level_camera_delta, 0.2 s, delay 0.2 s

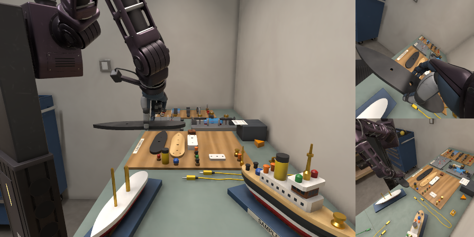R -84 160 564, -10 99 3, 2 -2 100, 49, tips 13 8 105, 21 70 105, 6 70 105, -9 36 47, -18 35 43. Base. Camera 357, 0 26 97, 100 1 0

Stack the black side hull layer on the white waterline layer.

R483499472499463501485t503533492i498483497m499483496r500500500l500500500 B500500500
